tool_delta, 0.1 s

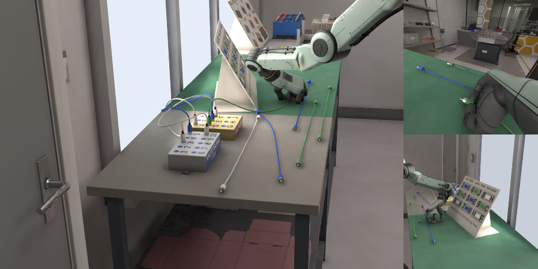R 319 676 2141, 8 88 48, 99 0 -16, 0, tips 23 42 126, 25 68 129, 8 52 86, -13 48 76. Base. Camera 673, -1 35 94, 100 4 0

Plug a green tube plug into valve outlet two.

R504500493t501506499i501493498m500500496r500500497 B500500500
